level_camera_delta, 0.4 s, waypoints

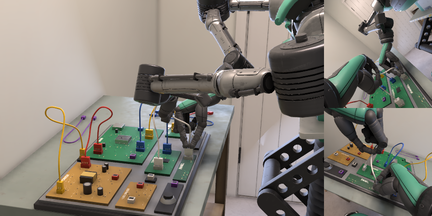R 65 447 1052, -9 92 -37, -97 0 24, 0, tips 16 36 125, 17 52 126, 6 44 74, -10 40 66, -21 39 59. L 18 366 1023, -2 87 49, -28 46 -84, 0, tips 17 -40 107, 19 -52 109, 7 -45 63, -10 -43 56, -22 -42 51. Base. Camera 514, 0 32 95, 100 0 0

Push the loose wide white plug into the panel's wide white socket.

R503522504500500500501t504531485i506468483m500500497r500500497l500500498 L500500500t501491495i502509494m500500500r500500500l500500500 B500500500
